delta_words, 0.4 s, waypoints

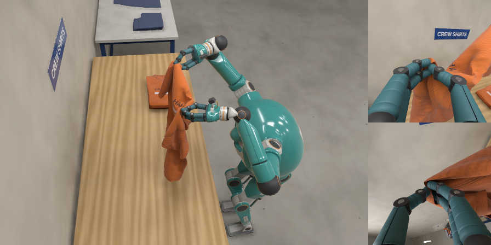R -7 848 1181, -84 14 -53, 19 98 -5, 0, tips 0 -4 146, 12 4 147, -12 5 147. L 33 944 981, -97 13 21, 21 0 98, 0, tips 0 5 145, 12 -6 147, -12 -3 146. Base. Camera 2375, 2 72 70, 100 -3 0

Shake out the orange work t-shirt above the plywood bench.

R left 1 up 64 away 11 tipaway 5 cw 5 tipleft 6t500529480i500476486m500475486 L left 2 down 22 away 41 cw 9 open 1t500471481i500524486m500522487 B500500500
